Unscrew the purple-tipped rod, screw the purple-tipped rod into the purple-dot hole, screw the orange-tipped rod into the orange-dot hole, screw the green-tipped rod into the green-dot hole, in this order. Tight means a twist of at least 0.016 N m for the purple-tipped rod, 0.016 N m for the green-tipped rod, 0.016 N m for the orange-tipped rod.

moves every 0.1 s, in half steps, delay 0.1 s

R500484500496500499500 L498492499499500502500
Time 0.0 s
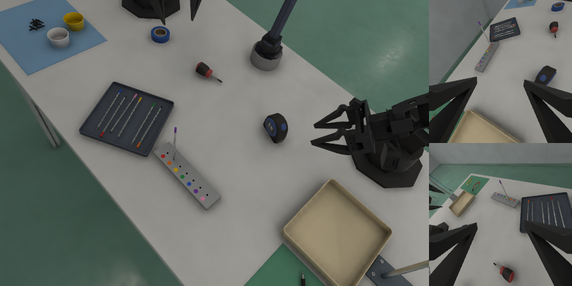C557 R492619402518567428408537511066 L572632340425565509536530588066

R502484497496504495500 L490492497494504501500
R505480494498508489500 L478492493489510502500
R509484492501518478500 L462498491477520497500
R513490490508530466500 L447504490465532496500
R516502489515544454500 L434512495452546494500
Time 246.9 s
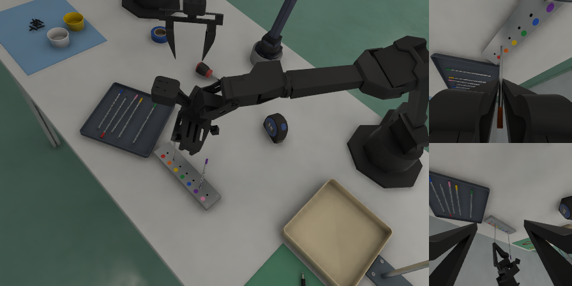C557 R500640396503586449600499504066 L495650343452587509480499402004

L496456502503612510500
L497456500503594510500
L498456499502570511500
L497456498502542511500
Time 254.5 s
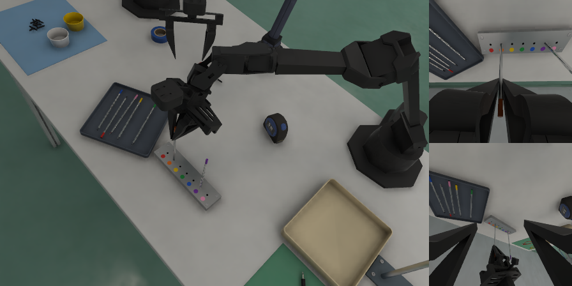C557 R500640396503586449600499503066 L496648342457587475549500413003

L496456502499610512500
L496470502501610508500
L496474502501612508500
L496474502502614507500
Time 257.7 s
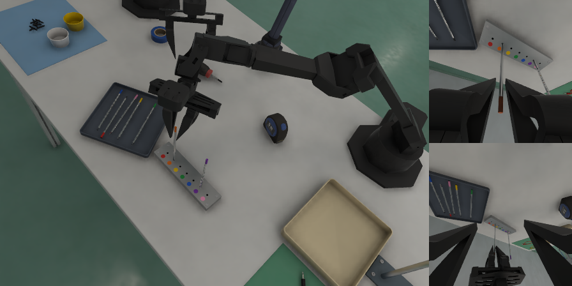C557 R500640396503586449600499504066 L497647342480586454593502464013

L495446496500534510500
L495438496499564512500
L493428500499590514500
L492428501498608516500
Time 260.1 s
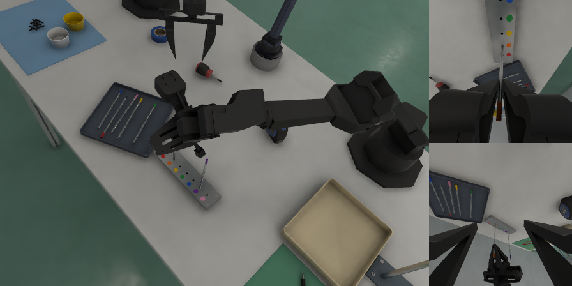C557 R500640396503586449600499503066 L496649344466587535430502428004

L491418496500364520500
L496448495502368514500
L498480496501374508500
L496500495499374504500
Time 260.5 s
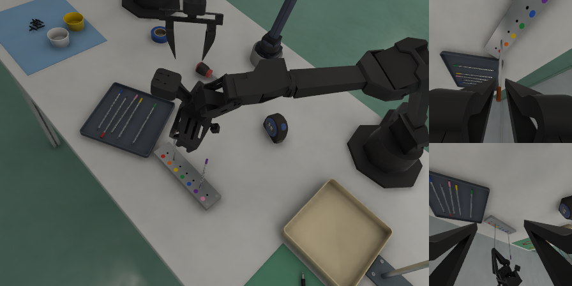C557 R500640396503586449600499503066 L495646343450586507490502401013

L498512493496372499500
L498516493494368498500
L499512492494368498500
L502482494495386504500
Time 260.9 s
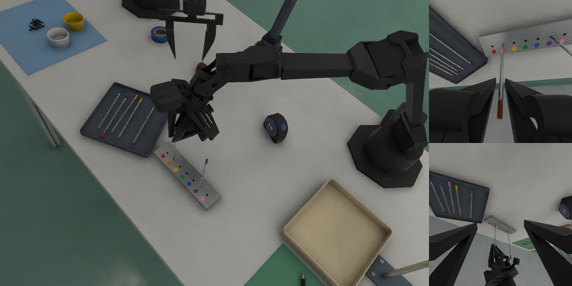C557 R500640396503586449600499504066 L495650342460588474558502419013

L502456497494414508500
L502452497496448509500
hold
hold
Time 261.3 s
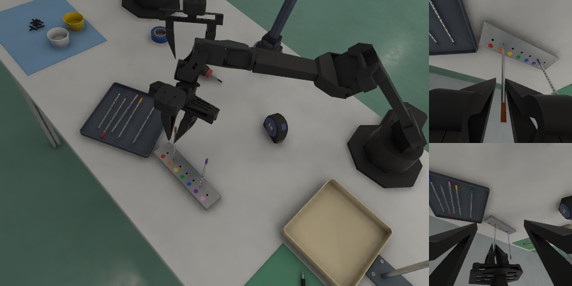C557 R500640396503586449600499504066 L496648341479586454592502462012

L498478499499496504500
L497480500
hold
hold
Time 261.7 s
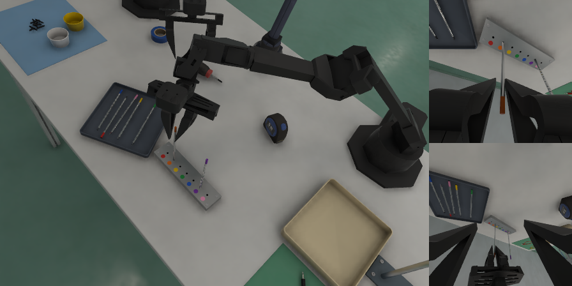C557 R500640396503586449600499503066 L496648341480586454593502464012

L498460499500514507487
L500444497500532510500
L498434499499562512500
L495422504501588516500
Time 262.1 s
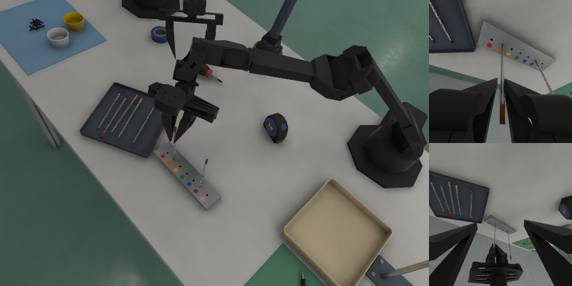C557 R500640396503586449600499504066 L496650341480587454591499459005

L494422505498606516500
L495422506497614518500
L496422505497616518500
L499426504497614518500
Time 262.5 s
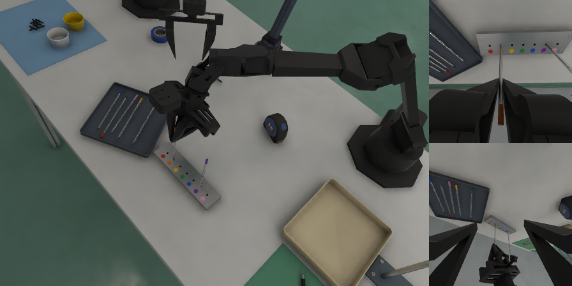C557 R500640396503586449600499503066 L495650342461587472557499418004

L498442503499612514500
L498456503502610511500
L499460502501610508500
L500460500502612507500
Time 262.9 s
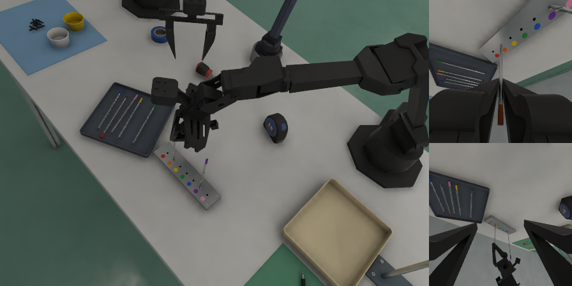C557 R500640396503586449600499503066 L495650343451587505488499401004

L500460500502614507500
L501460498502612507500
L502460497504594508500
L504460495503572510500
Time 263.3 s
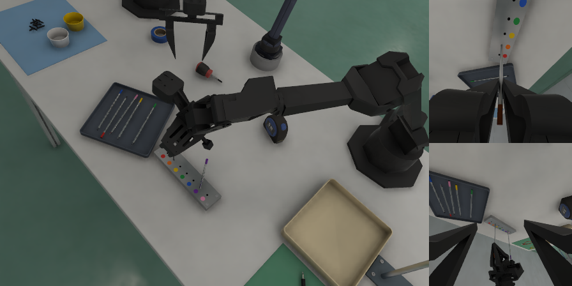C557 R500640396503586449600499504066 L496650345464587534431500427003

L502460494501542508500
hold
hold
hold
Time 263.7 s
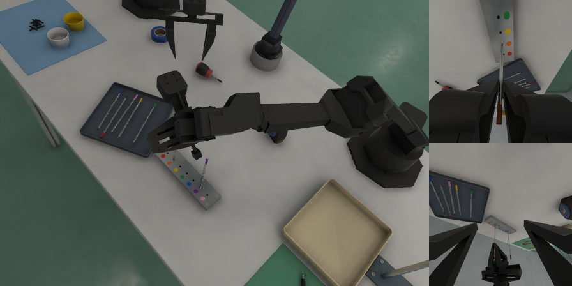C557 R500640396503586449600499503066 L496650345473586543416500447003

L499420492499484514510
L496388492497464520509
L494380491497426520500
L495390494498394519500
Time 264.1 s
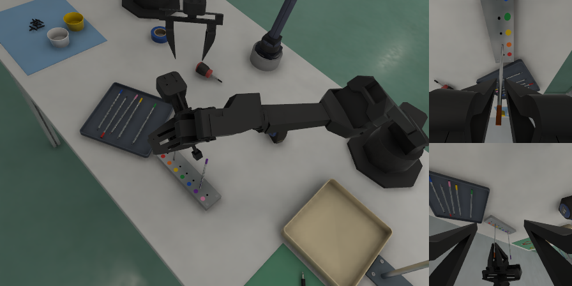C557 R500640396503586449600499503066 L496648344469586540422500438012

L497426498502374514500
L498456499503366512500
L498472499503368510500
L498482499501374508500
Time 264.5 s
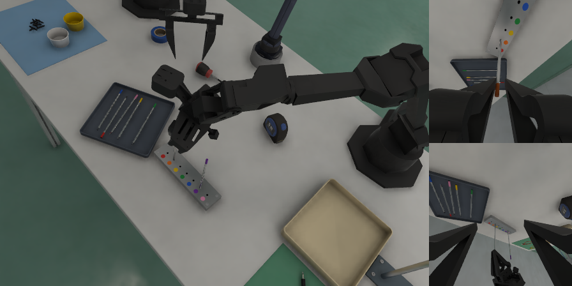C557 R500640396503586449600499503066 L495645343450586511480501402012

L496498499498374503500
L494510498496372499500
L495514496495368496500
L499512492494368498500
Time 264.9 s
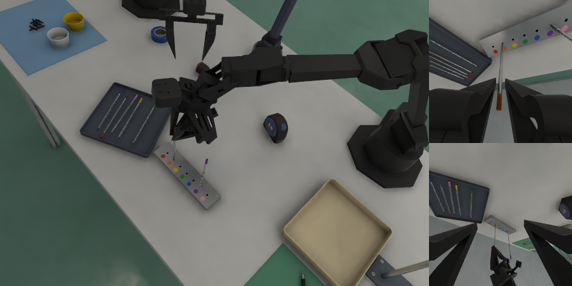C557 R500640396503586449600499503066 L495647342454587481542503409012

L504482491495386504500
L506458492494412508500
L505454494496448509500
L502462497497474508500
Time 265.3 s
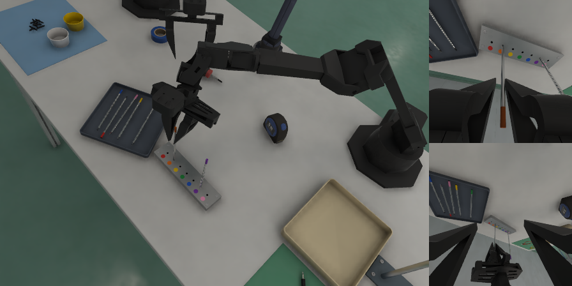C557 R500640396503586449600499504066 L496649341478587456591501458012

hold
hold
L496460499500514507487
L496444499500532510500
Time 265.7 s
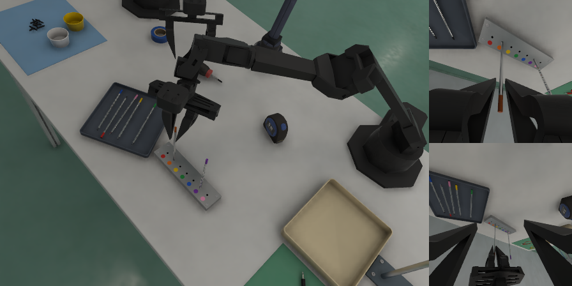C557 R500640396503586449600499503066 L496648341480586454593502464012

L494438501499564512500
L493432502499590514500
L494432505498608516500
L495432506498614516500
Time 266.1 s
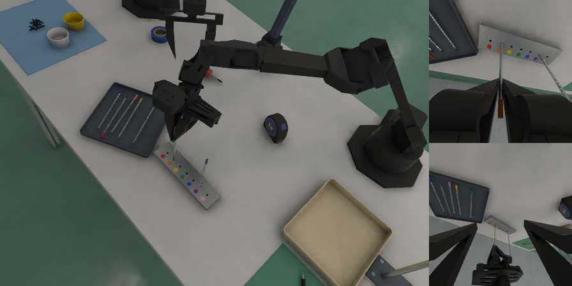C557 R500640396503586449600499503066 L496649341470587461580500440003

L498432506496614515500
L499436504496612515500
L498450503499612512500
L496466502500610510500
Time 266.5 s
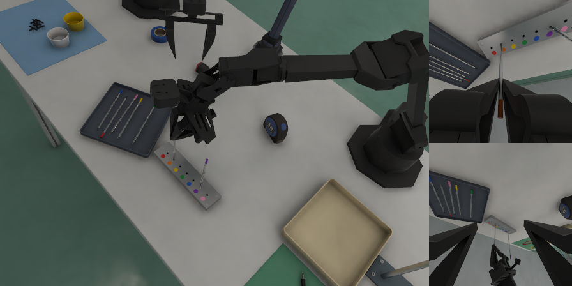C557 R500640396503586449600499503066 L495649342452587486527500404003

L497468500501612508500
L497468500501612506500
L497468500501614506500
L500468500502612507500
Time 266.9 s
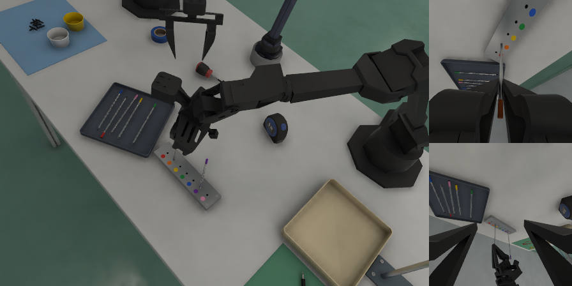C557 R500640396503586449600499503066 L495649344455587521457499410003

L501468498501594508500
L501468496501572508500
L499468494501542508500
hold
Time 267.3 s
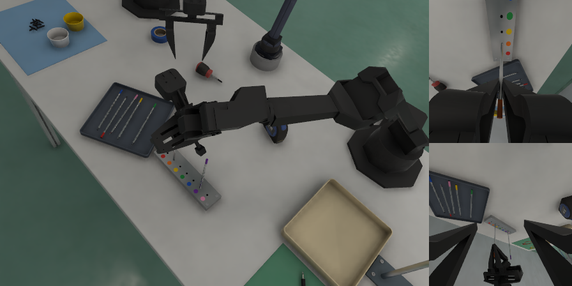C557 R500640396503586449600499504066 L496649345471587541418500442003

hold
L496432495498486513510
L495400496496464519500
L496392495497426520500
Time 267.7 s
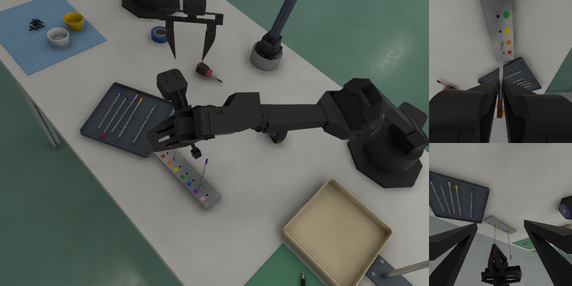C557 R500640396503586449600499504066 L496649345473586543416501446007

L495392496497394520500
L497426498502374514500
L500456497504366511500
L501474496504370508500
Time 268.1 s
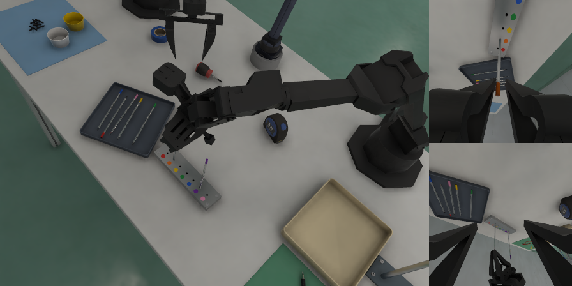C557 R500640396503586449600499503066 L495644343453586520461500408013

L500480497501374508500
L498496496498374503500
L496508495496372499500
L498512493496368499500
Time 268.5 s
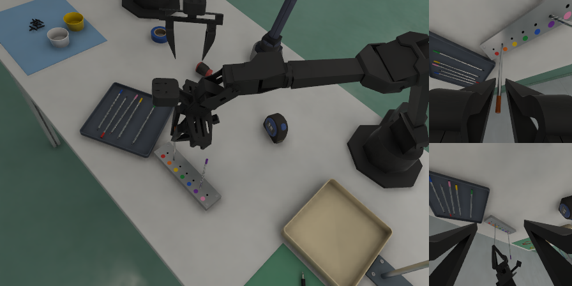C557 R500640396503586449600499503066 L495648342452587490525503403013

L499512492494368498500
L502484494492386504500
L507460498494414508500
L506454499496448509500
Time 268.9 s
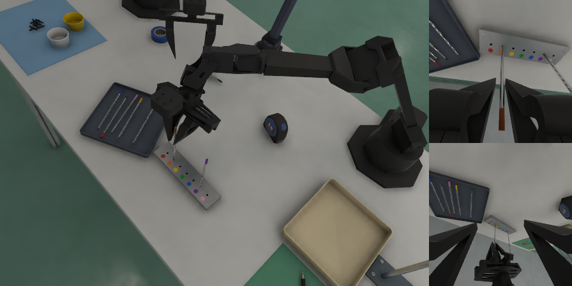C557 R500640396503586449600499504066 L496651341472588460583501444013

hold
hold
L498478499499496504500
hold
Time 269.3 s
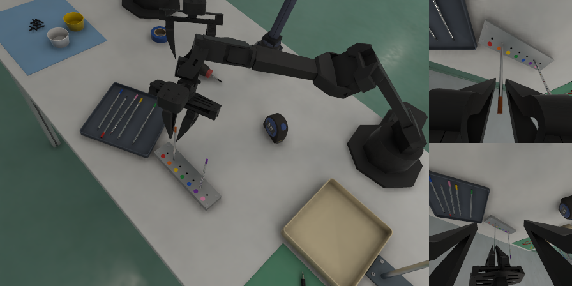C557 R500640396503586449600499503066 L497648341480586454593502464013

L497478500499500504487
L496462499500514507500
L496446499500532510500
L493442500499564512500
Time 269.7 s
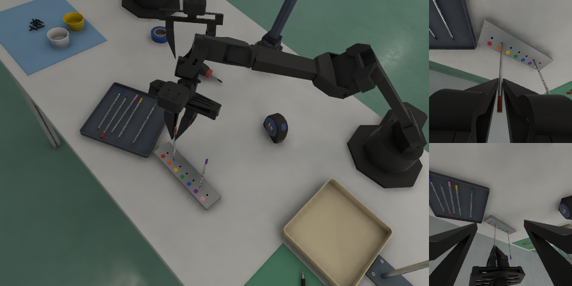C557 R500640396503586449600499503066 L496648341479586454592501461004

L493442502499590512500
L493442502498608513500
L495442504498614513500
L495442504496614515500
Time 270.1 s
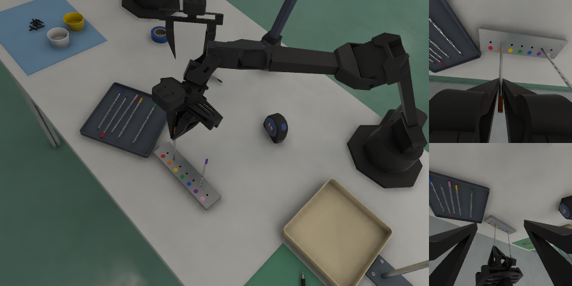C557 R500640396503586449600499503066 L496648342464587466569500428003

L496444502496612515500
L496460502499610512500
L494476501500610507500
L494480501501610506500
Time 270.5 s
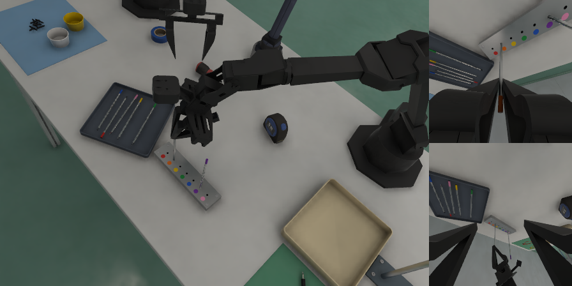C557 R500640396503586449600499503066 L495648343450587498503499400004

L494480501501614506500
L496480502502614507500
L496478502502612507500
L498478499502594507500
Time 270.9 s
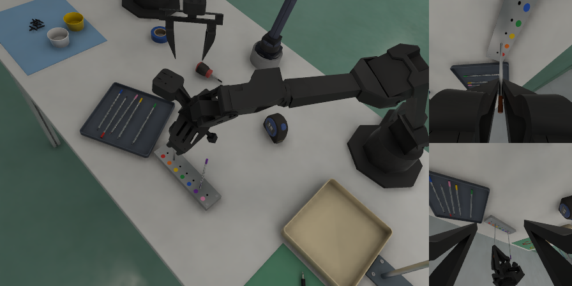C557 R500640396503586449600499503066 L496648344459587528443499418003

L500478497502572507500
L500478497502544507500
hold
hold
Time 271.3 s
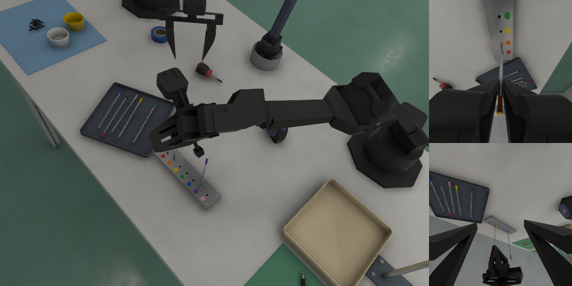C557 R500640396503586449600499503066 L496648345472586542417500444003

L497438498496486512510
L497406500495464516509
L496400499497426518500
L495404496498394519500
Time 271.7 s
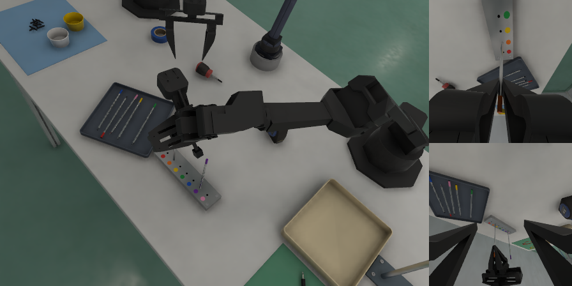C557 R500640396503586449600499503066 L496648345469586540421501438004

L496414495500372517500
L498426493501364518500
L498448496502368514500
L498476499501374508500
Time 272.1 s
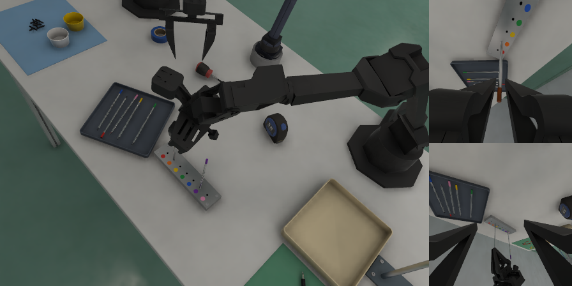C557 R500640396503586449600499503066 L495645343452586516471501404012

L495502496499374502500
L492516494496372499500
L493522492494368498500
L497516490494368498500
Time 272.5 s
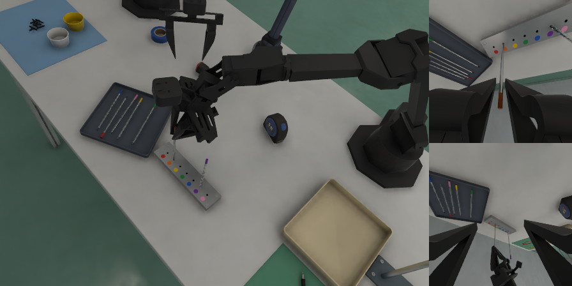C557 R500640396503586449600499503066 L495647343454587482542503409012

L502484494495386504500
L505458496494414508500
L504454498496448509500
L501462498497474508500
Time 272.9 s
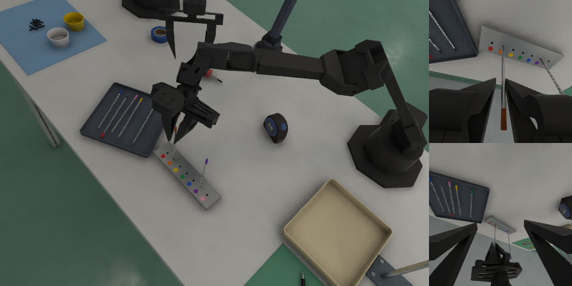C557 R500640396503586449600499503066 L496650341478587456590501457012

hold
L498478499
hold
L497476500499502504487
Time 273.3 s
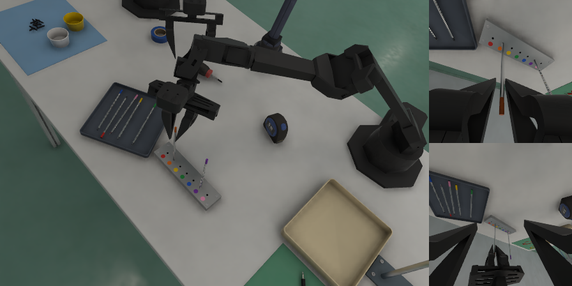C557 R500640396503586449600499503066 L496648341480586454593502464012

L497460498500514507500
L497442498500534510500
L493438502500564513500
L492438504500590513500
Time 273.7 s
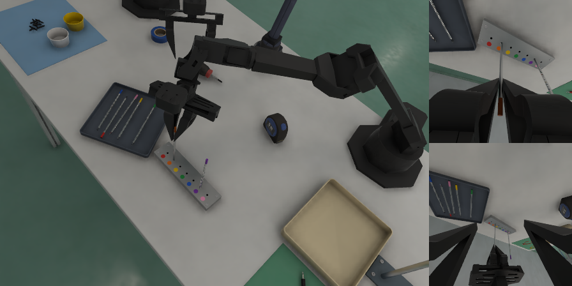C557 R500640396503586449600499503066 L496648341477587455589500455004

L494438505498606513500
L494436505496614515500
L495436504498614516500
L496440505498612516500
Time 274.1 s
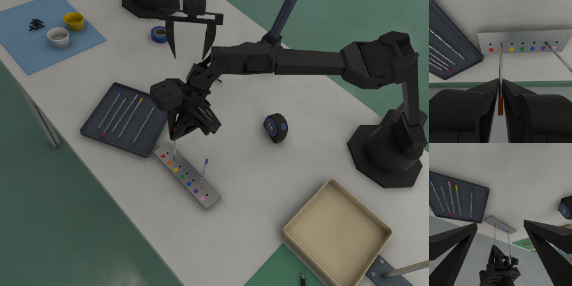C557 R500640396503586449600499503066 L495648342457587475549499413004

L496456505499610512500
L495470504501610508500
L498474503501612508500
L498474503502614507500
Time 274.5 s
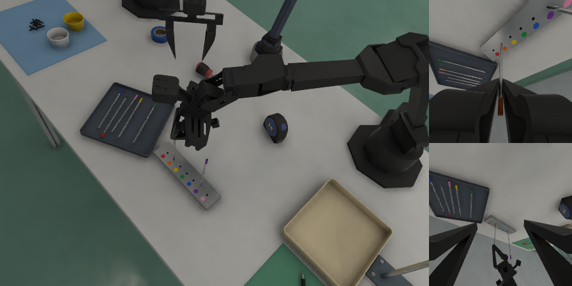C557 R500640396503586449600499503066 L495648343450587505488499401004

L498472503502614507500
L499472502501610506500
L500472500502594507500
L501472498502572507500
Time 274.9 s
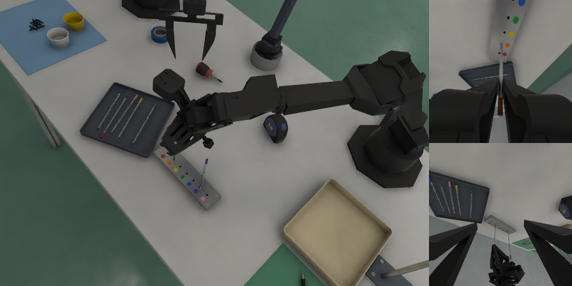C557 R500640396503586449600499503066 L496649345464587534431499427003

L501472496502542507500
hold
L498472493500508507500
hold
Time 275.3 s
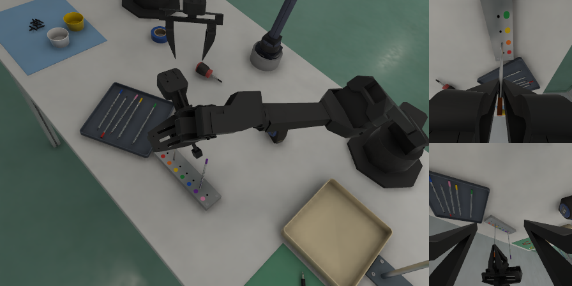C557 R500640396503586449600499503066 L496649345473586543416500446003

hold
L498434493498484513510
L496402492497462518509
L494394491497424518500
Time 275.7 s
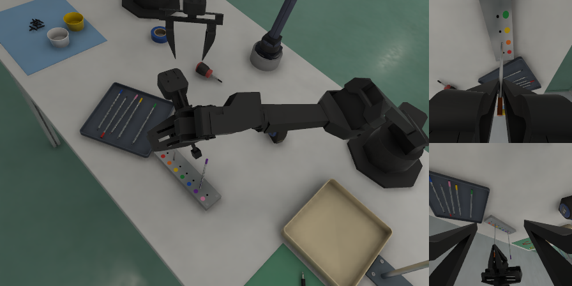C557 R500640396503586449600499503066 L496649345472586542417501444011

L495396494498394519500
L497428498501374516500
L498452496503366512500
L501468496503368510500
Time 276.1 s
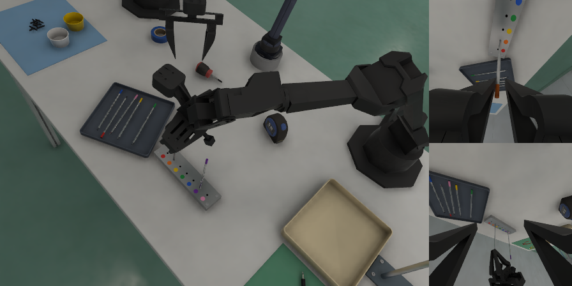C557 R500640396503586449600499503066 L495644343453586520461500408013

L500478497502374507500
L497498498498374503500
L494512498496372499500
L495518496494368498500
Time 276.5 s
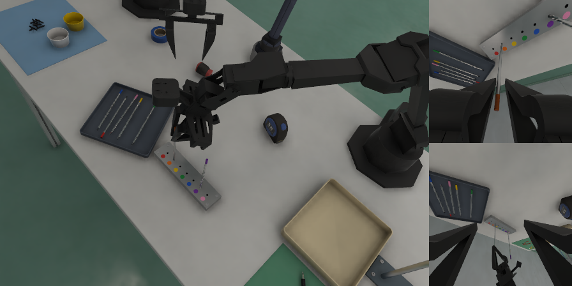C557 R500640396503586449600499503066 L495647342452587490525503403012

L496514495494368498500
L501482496493386502500
L506456499494414508500
L506454499496448509500
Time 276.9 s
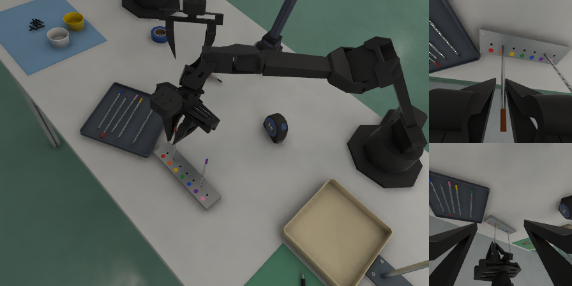C557 R500640396503586449600499504066 L495651341475587458586501449012

L503460500
hold
hold
L497460500500514507487
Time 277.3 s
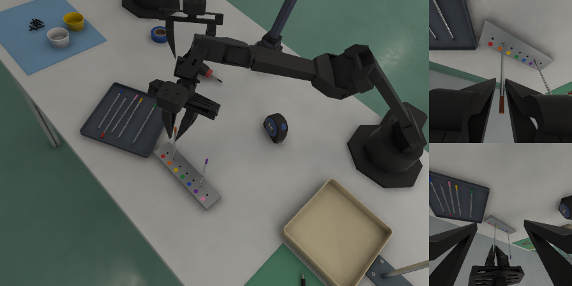C557 R500640396503586449600499503066 L496648341480586454593502463012

L499444502500532510500
L498436503499564512500
L494428505499590514500
L494428505498608516500
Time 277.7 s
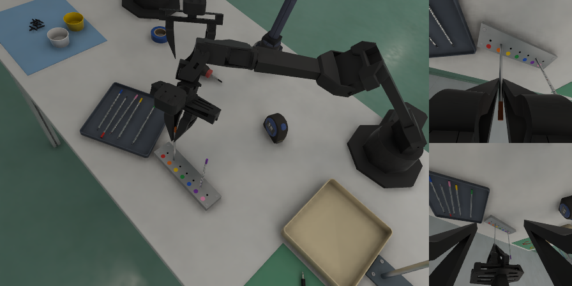C557 R500640396503586449600499503066 L496649341476587457587500451004

L494428505498616516500
L496428505498616516500
L496430505498612516500
L495446504499610514500
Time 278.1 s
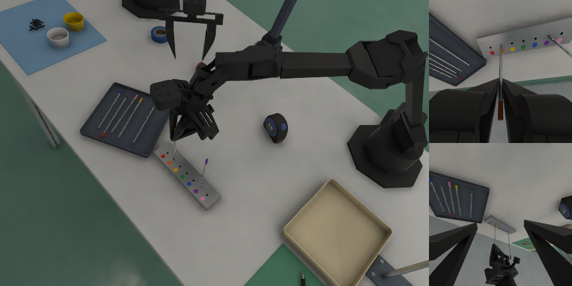C557 R500640396503586449600499503066 L495649342456587479542499409004

L495460504500610510500
L495462504501612508500
L496464502501614508500
L496462502504614508500
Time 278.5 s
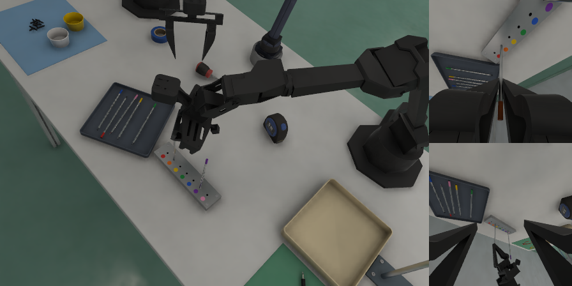C557 R500640396503586449600499503066 L495649344452587509480499402004

L496462502504610508500
L499462502503594510500
L500462500503572510500
L498462499503544510500
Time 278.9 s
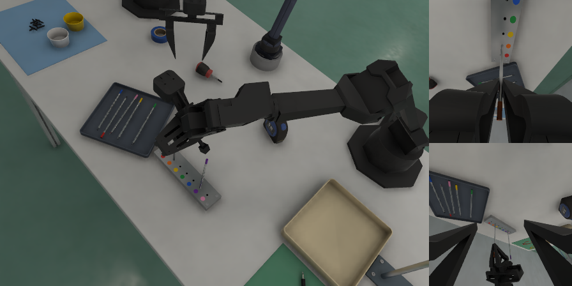C557 R500640396503586449600499503066 L496650345469587538423500436004

hold
hold
hold
L496424499498484516510
